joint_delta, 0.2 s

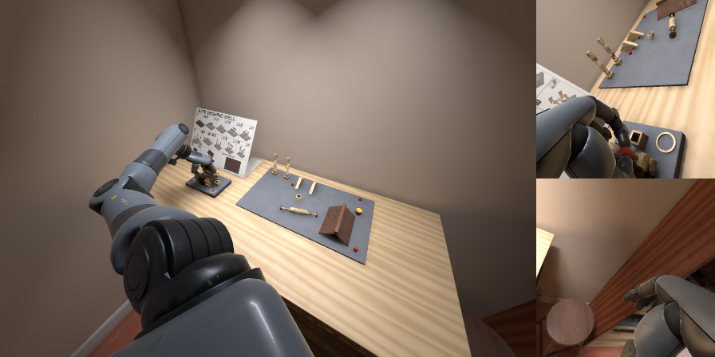R joints 38 75 -11 126 69 -92 48, 540 -275 1139, 0 0 -100, 100 0 0, 96, tips 17 -13 122, 29 106 123, 6 107 125, -18 107 121. L joints -41 64 52 63 104 -78 -69, 173 782 882, 0 1 -100, -99 16 1, 2, tips 17 -32 107, 25 -56 108, 6 -45 64, -14 -42 56. Torso joints 634. Base. Head 60 39. Camera 93 74 1400, 39 67 -63, 87 -50 0

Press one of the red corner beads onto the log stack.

R501500499500500500500500 L530524483453504453428498t501495498i500505498m500500500r500500500 B500500500
